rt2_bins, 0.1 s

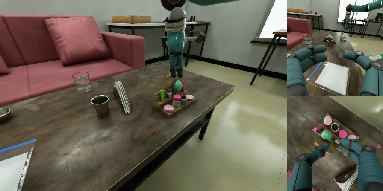R 425 -442 171, 0 -28 -96, -58 78 -23, 24, tips 0 -20 145, 12 20 146, -12 21 146. L 491 258 234, 11 -99 -7, -99 -12 4, 34, tips 0 26 130, 12 -25 131, -12 -25 130. Base. Head -39 32. Camera 154 -56 340, 66 -54 -52, -63 -78 0

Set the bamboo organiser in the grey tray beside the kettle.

0 133 128 129 119 145 151 203 128 128 128 128 128 128 128 128 128 126 132 135 128 128 128 185 128 128 128 128 128 128 128 128 128 128 128 128 128 128
